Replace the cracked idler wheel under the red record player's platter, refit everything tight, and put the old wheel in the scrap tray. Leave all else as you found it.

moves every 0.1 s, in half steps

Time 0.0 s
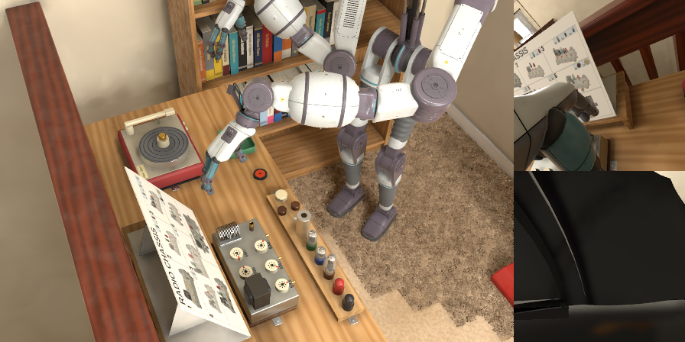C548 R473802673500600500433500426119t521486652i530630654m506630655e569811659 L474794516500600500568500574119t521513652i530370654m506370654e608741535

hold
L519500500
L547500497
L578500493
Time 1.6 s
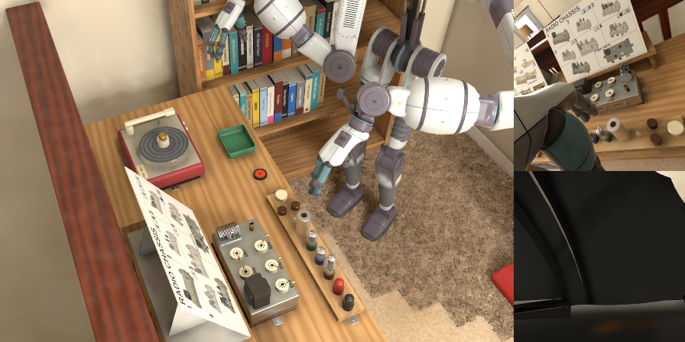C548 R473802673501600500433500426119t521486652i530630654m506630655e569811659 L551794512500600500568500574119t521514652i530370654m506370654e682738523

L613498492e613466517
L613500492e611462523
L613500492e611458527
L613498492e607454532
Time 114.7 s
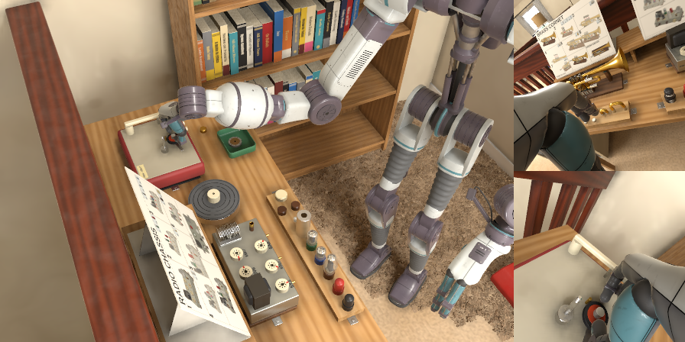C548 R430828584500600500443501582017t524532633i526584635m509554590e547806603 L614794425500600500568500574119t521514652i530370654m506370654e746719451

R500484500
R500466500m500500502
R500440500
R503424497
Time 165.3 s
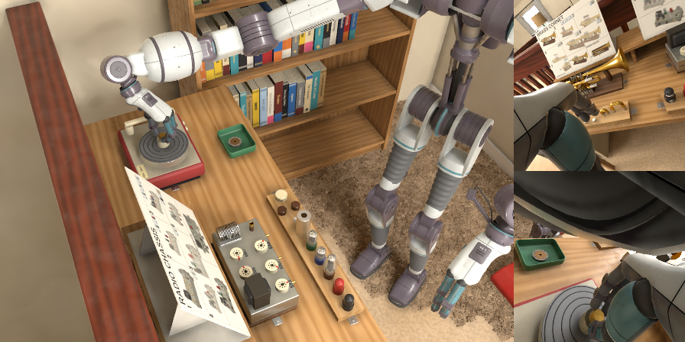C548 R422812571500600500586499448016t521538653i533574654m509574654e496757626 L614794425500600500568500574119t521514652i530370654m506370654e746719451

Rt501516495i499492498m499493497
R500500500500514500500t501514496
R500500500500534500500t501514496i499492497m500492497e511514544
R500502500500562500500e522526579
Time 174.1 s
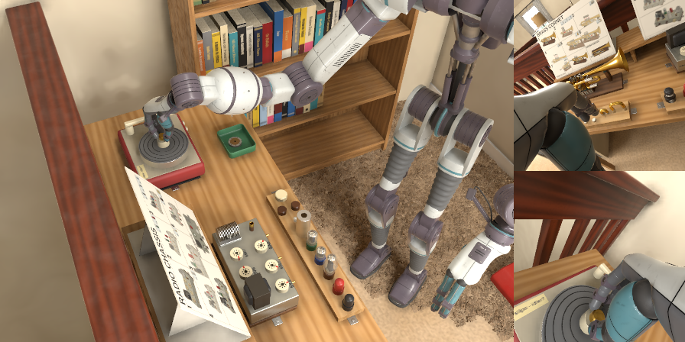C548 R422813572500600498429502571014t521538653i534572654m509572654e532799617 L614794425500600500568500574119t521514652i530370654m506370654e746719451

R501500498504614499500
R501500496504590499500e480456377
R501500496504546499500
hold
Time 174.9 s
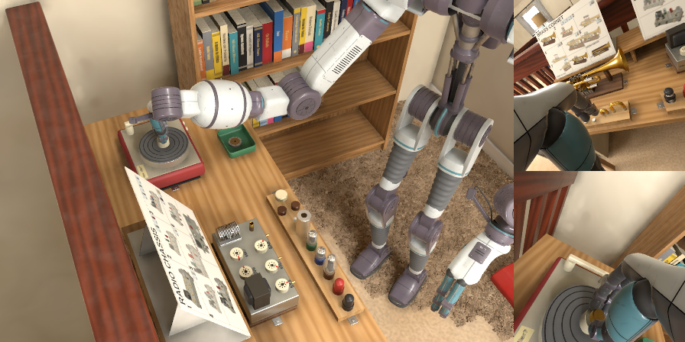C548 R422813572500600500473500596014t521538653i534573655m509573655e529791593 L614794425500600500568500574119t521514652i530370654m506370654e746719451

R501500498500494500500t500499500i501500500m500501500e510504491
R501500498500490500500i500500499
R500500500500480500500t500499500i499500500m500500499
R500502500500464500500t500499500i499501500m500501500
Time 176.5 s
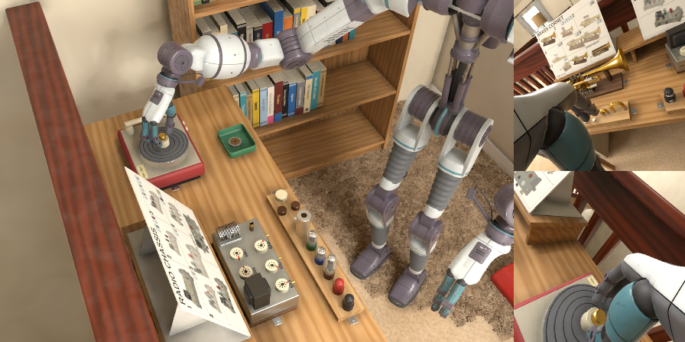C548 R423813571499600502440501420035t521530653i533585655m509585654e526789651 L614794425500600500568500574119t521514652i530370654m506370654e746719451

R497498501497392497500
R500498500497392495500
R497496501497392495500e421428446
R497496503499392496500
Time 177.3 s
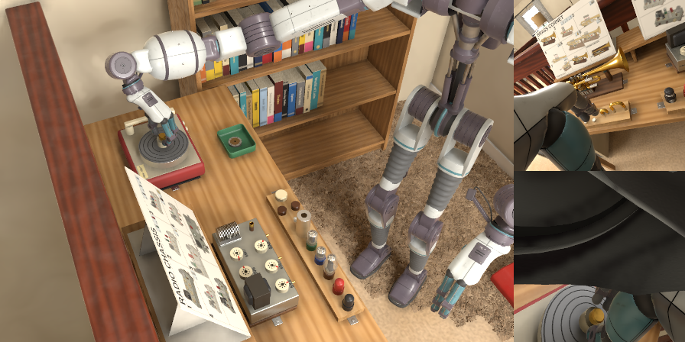C548 R422813571499600498576499435035t521530653i533585655m509585654e499761631 L614794424500600500568500574119t521514652i530370654m506370654e746719451

R501496503503488497500
hold
hold
Rt500503500i500497500m500497500
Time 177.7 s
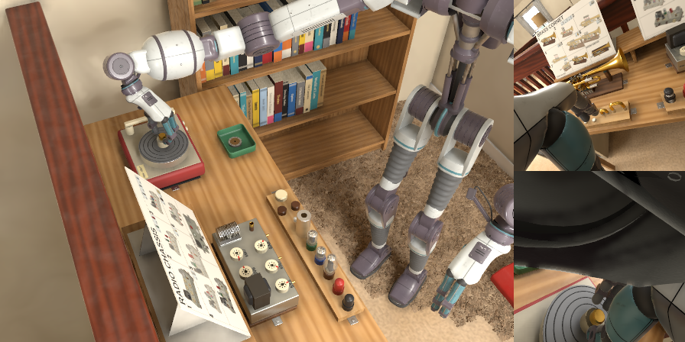C548 R423812572501600499579499439034t521531653i533585655m509585654e498759629 L614793425500600500568500574119t521514652i530370654m506370654e746719451

Rt500504500i500495500m500496500
Rt500504500i500495500m500496500
Rt500504500i500495500m500495500
Rt500503500i500495500m500496500
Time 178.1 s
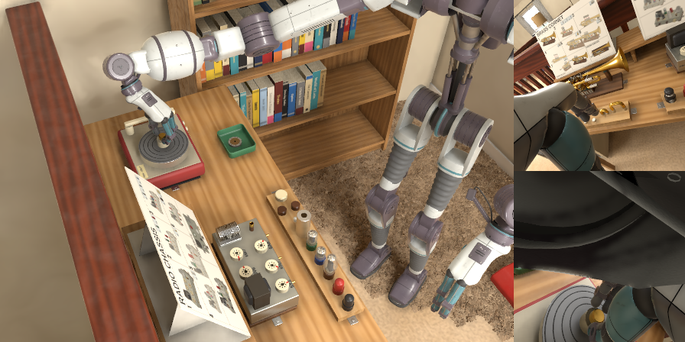C548 R422812571501600500579499439025t521535653i533579655m509580654e498759628 L614794424500600500568500574119t521514652i530370654m506370654e746719451

Rt500503500i500495500m500495500
Rt500504500i500495500m500495500
Rt500504500i500495500m500495500
Rt501500500i500499500m501500500
Rt501506498i499497498m500498498
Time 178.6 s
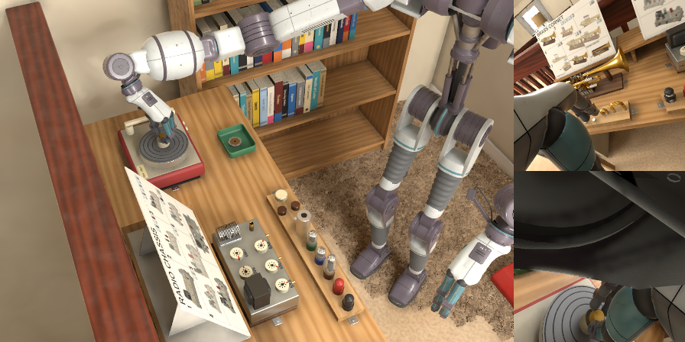C548 R423812571501600500579499439018t522537653i534574655m509575655e498759628 L614794424500600500568500574119t521514652i530370654m506370654e746719451

Rt501513496i499494497m500495497
Rt501517495i499492497m499493497
R498500499500512500500t501515496
R500500500499534502500e510514546
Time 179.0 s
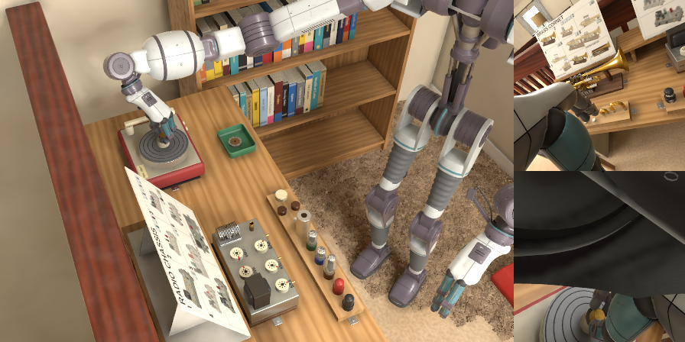C548 R422812572501600500575499434014t522539653i534574654m509574654e498759629 L614794424500600500568500574119t521514652i530370654m506370654e746719451

R501502498499558502500
R500502500499580502500
R500502500497594501500
R501504498497598501500
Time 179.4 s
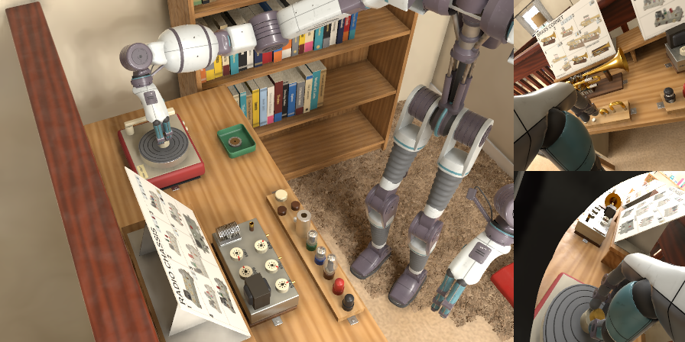C548 R422812572501600501526501403014t521539653i534573654m508574654e506768645 L614794425500600500568500574119t521514652i530370654m506370654e746719451

R501504498497598501500
R499504497497598503500e569560559
R499504497497598503500e570566536
R499504497497598503500
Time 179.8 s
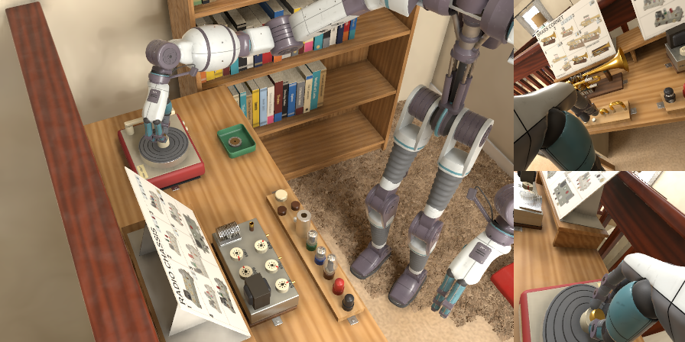C548 R423812572502600501457501410014t521539653i534573654m508573653e518780657 L614794425500600500568500574119t521514652i530370654m506370654e746719451

R499504497499598504500e559558499
R499504497499598504500
R499504497499600504500
R499504497501600503500
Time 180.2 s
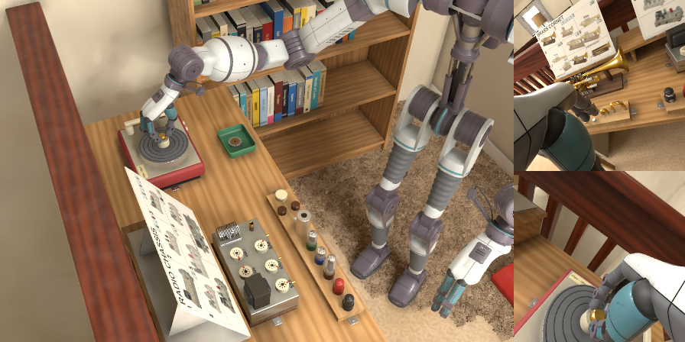C548 R423813572501600499408501460014t521539653i534573654m508573653e529791653 L614794425500600500568500574119t521514652i530370654m506370654e746719451

R499502497501596503500
R499502497501590503500
R499502497504582501500
R498500499504574501500t504515496
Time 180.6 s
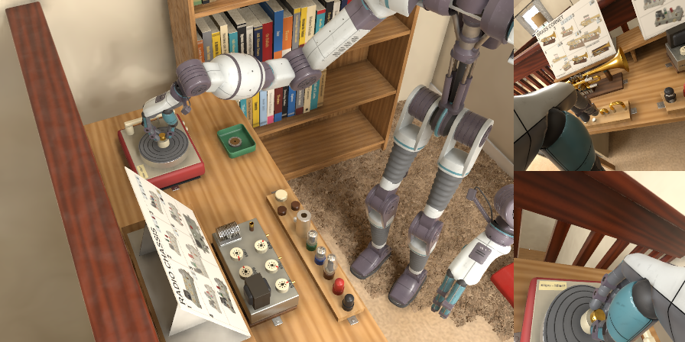C548 R423813572501600498401501515014t518539653i534572654m508575654e533798635 L614794424500600500568500574119t521514652i530370654m506370654e746719451

R498500499504554501500
R500500500504526501500t507515496
hold
R499500502503502499500
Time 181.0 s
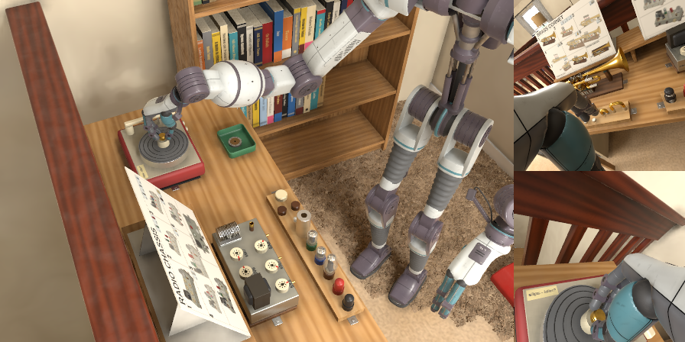C548 R422813572500600499408500538014t518540652i534572654m508575654e533799627 L614794424500600500568500574119t521514652i530370654m506370654e746719451

hold
hold
R499502502500512500500t509523493i498491497m500489496
R499502502500526500500t509526491i497489496m500488495
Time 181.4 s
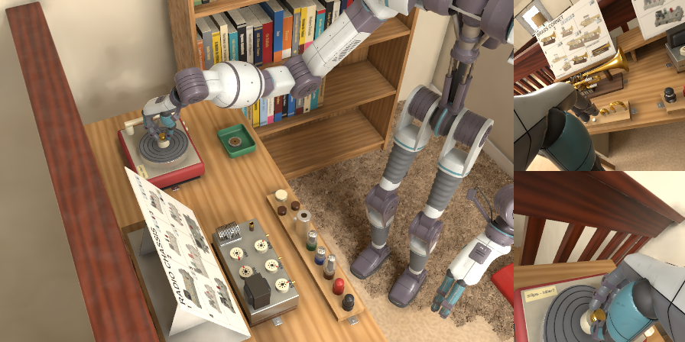C548 R422813572500600499410501543013t518540652i534571654m509574654e532799626 L614794424500600500568500574119t521514652i530370654m506370654e746719451

R499502502500542500500
R498502499502550501500t509526491
R500502500502552501500m499488495
R499502502502548501500
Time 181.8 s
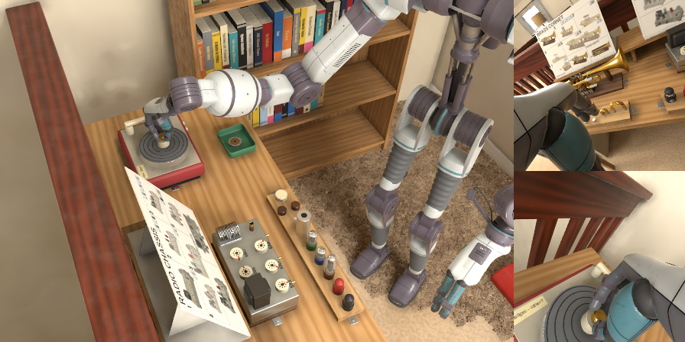C548 R422813571500600499430500571013t515541652i534571654m509576654e531798615 L614794424500600500568500574119t521514652i530370654m506370654e746719451

R501502503501532498500t514526491m498486494
hold
hold
hold
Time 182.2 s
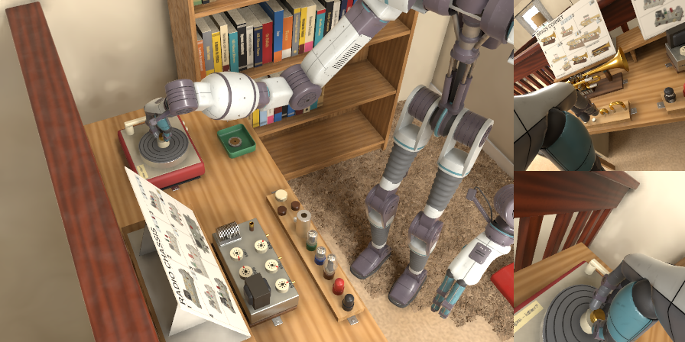C548 R422813572500600499436501577012t519540652i534572654m508573654e530797610 L614794425500600500568500574119t521514652i530370654m506370654e746719451

R499502502502508501500t515526491i497488496m500489495
R499502502500518500500
R499502502500526500500
R501502503500532500500t505525490
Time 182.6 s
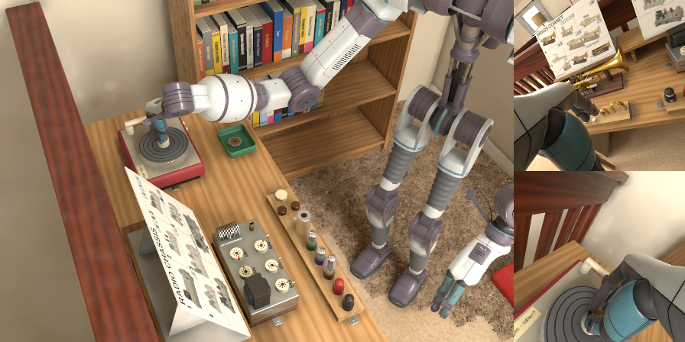C548 R422813572500600500447500585008t532544652i533570654m508574654e530795606 L614794424500600500568500574119t521514652i530370654m506370654e746719451

R504502501501532498500t498523491m500488494
R506502502501528498500t493519493m500487494
R508502503501518498500t491515494
R508502503t491517494i499491497m500484493e504500487
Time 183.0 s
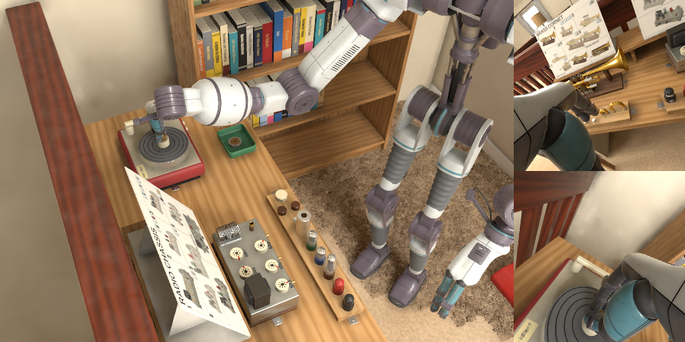C548 R421813572500600500462500592003t533547651i532567653m508574654e528793600 L614794424500600500568500574119t521514652i530370654m506370654e746719451

hold
Rt489518493i499492497
R508502501t494514496i499495498m499488495
Rt497505498i499498499m499496498e506506494
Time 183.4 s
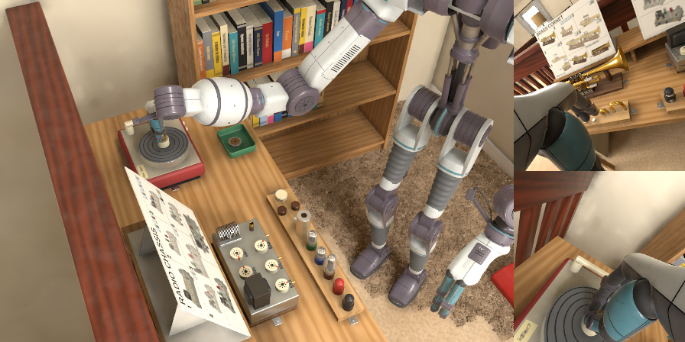C548 R421813572500600500462500593004t533546651i534567653m509574654e528792599 L614794424500600500568500574119t521514652i530370654m506370654e746719451

R508498501500500500500t500500499i499500500m499500500e511506487
R508490501t499500500i499501500m500501500e510504482
R506478500t499499500e507498479
R506460500t499499500i500500499m500500499e508494465
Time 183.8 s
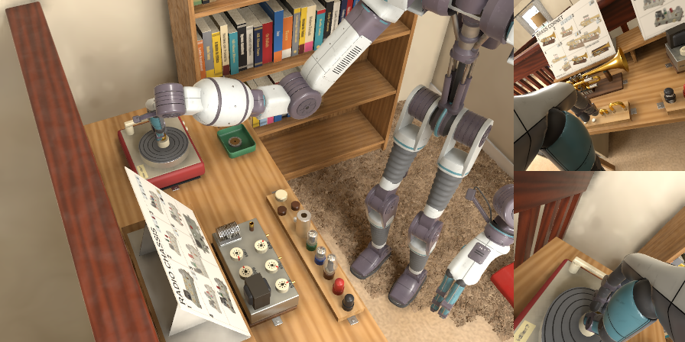C548 R422810572500600500463501593007t533545651i533569653m509576654e529793596 L614794425500600500568500574119t521514652i530370654m506370654e746719451

R506444500500498500500t499497500i500502499m500503500e511490449
R513426500500488500500t495491501i501511500m500507500e510494459
R523412499503478499500t492487502i500515502m500510501e508500484
R547414505503472499500t492485502i500516502m500511501e520514498
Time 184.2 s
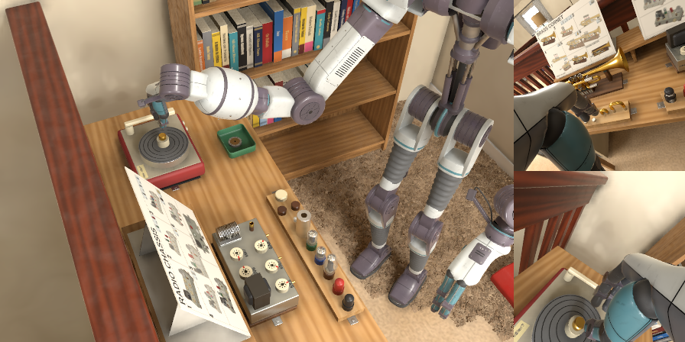C548 R426794572500600500453500588029t527534653i534582654m509584655e531792588 L614794424500600500568500574119t521514652i530370654m506370654e746719451

R568424506502468501500t494486501i500513501m500511500e537526496
R588444508500466500500t496487500i500512500m500511499e556538491
R597454507501466498500t497488500i500511500m500510500e564540486
R599462506501466498500t498493500m500506500e568536480
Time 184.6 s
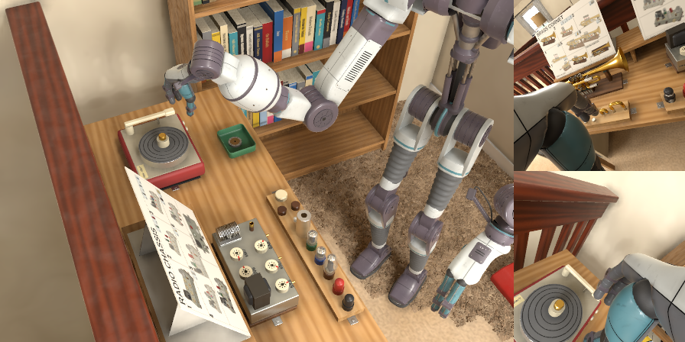C548 R444782574499600499433500574059t522518653i533597655m509598654e542799587 L614794425500600500568500574119t521514652i530370654m506370654e746719451

R595464506501468498500e565528477
R580472508501476496500e556518472
R561478506501486496500e542508470
R533488503e522502478
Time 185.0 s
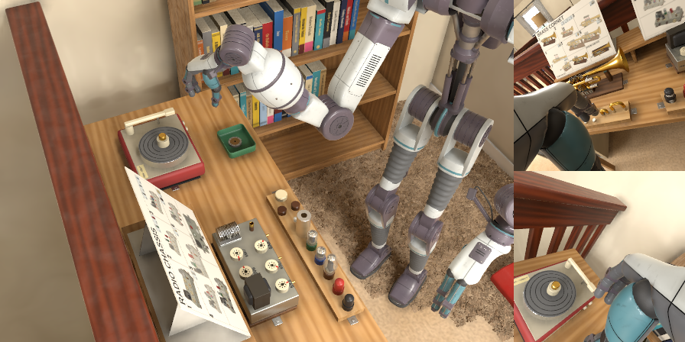C548 R458776575500600499423500564062t521517653i533599655m509599654e554803581 L614793425500600500568500574119t521514652i530370654m506370654e746719451

R511498499
hold
hold
hold
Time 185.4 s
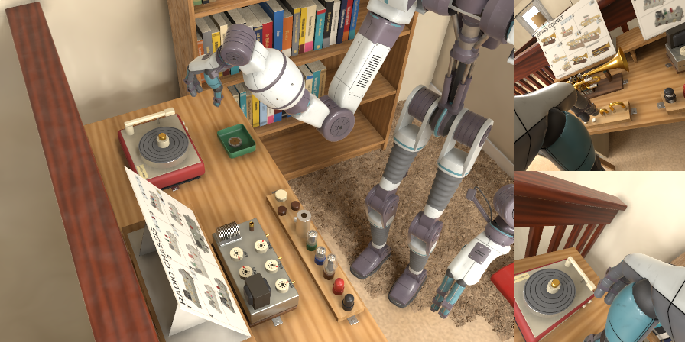C548 R459776575501600499423501563062t521517653i533599655m509599654e555803580 L614794424500600500568500574119t521514652i530370654m506370654e746719451

hold
hold
hold
hold
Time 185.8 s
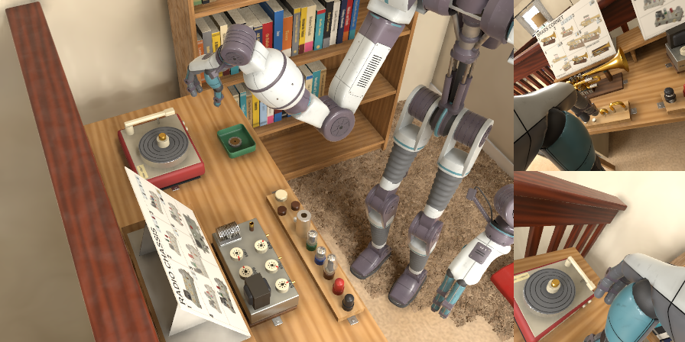C548 R460776575501600500423501563062t521517653i533599655m509599654e555803580 L614794424500600500568500574119t521514652i530370654m506370654e746719451

hold
hold
hold
hold
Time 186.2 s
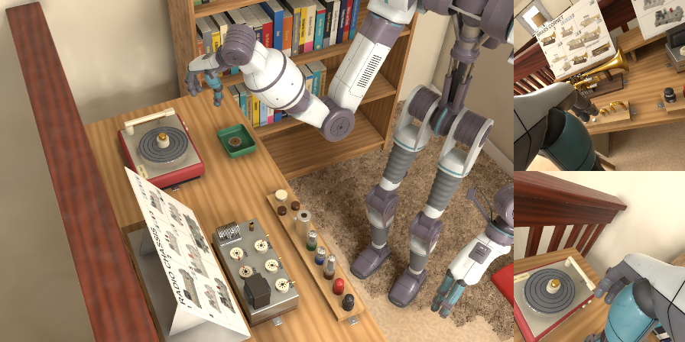C548 R460776575501600500423501563062t521517653i533599655m509599654e555803580 L614794425500600500568500574119t521514652i530370654m506370654e746719451

done
